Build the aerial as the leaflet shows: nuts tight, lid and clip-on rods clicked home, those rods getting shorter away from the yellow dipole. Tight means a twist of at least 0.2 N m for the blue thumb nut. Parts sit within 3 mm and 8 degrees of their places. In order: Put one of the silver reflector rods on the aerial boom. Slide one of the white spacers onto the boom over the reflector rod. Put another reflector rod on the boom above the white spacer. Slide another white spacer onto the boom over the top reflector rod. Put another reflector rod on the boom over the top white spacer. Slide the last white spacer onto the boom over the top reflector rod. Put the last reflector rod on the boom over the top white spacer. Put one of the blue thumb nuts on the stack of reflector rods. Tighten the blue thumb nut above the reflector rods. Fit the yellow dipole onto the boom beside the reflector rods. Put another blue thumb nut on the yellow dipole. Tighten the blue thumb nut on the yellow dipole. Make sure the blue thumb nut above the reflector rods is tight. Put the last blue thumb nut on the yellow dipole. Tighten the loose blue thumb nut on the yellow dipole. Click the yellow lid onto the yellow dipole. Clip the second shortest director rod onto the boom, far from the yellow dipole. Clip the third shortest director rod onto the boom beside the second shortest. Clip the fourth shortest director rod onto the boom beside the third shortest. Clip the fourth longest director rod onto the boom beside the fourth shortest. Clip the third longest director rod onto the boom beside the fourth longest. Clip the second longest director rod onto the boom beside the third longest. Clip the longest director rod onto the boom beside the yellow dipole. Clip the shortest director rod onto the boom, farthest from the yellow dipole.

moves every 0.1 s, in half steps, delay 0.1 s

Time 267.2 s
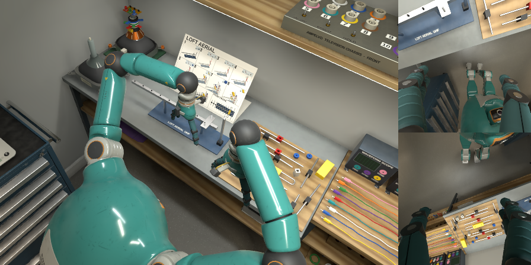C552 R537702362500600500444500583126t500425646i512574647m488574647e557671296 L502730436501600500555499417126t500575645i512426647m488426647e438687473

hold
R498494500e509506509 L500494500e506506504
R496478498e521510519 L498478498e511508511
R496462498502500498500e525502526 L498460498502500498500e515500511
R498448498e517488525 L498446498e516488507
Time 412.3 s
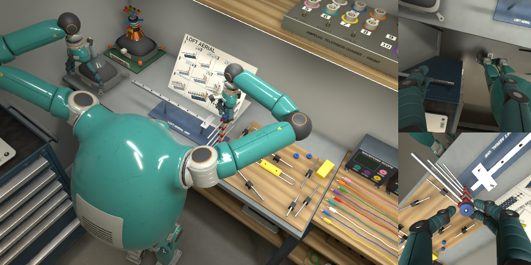C552 R543743465500600500463500593031t500475645i512524646m488524646e590687407 L400713484500600501589500454126t500575645i512426647m488426647e338672445

R502500502500390500500e500504502
R500500502500390500500
R500500502502390500500
R502502502502390500500
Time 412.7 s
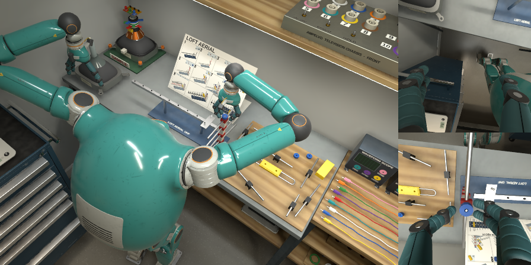C552 R543743465500600499407500537031t500475645i512524646m488524646e590689408 L400713484500600501589500454126t500575645i512426647m488426647e338672445

R502500502500390500500
R500500502500390500500e500504504
R498500502500390500500
R498500502502390500500
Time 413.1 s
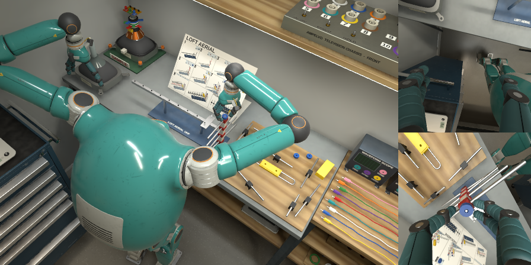C552 R544743466500600499410500457031t500475645i512524646m488524646e590691408 L400713484500600501589500454126t500575645i512426647m488426647e338672445

R498500502502390500500
R498500502502390500500e498502504
R498500502500388498500
R498500500500390498500
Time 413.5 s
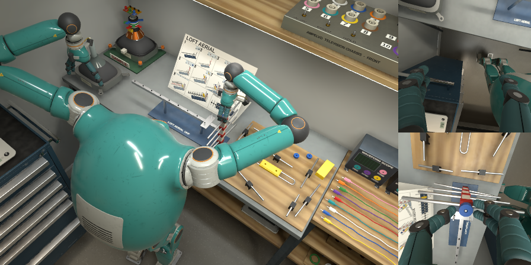C552 R543743466500600500470500405031t500475645i512524646m488524646e590693409 L400713484500600501589500454126t500575645i512426647m488426647e338672445

R498500500500390500500
R498500500500414502500
R500500500500458500500
hold
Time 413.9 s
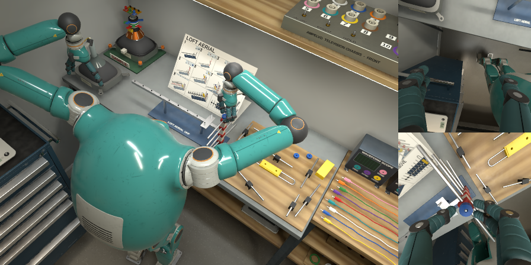C552 R543743466500600500544500410031t500475645i512524646m488524646e590695410 L400713484500600501589500454126t500575645i512426647m488426647e338672445

hold
hold
Rt500505500i500496500m500495500
hold
Ri500496500
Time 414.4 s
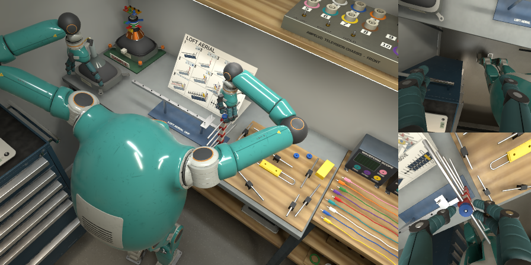C552 R543743466501600500548500412030t500476645i512523646m488523646e590695410 L400713484500600501589500454126t500575645i512426647m488426647e338672445

Rt500505500i500496500m500495500
Rt500504500i500496500m500495500
Ri500496500
Rt500505498i500497499m500496499
Rt500518492i500488495m500487494
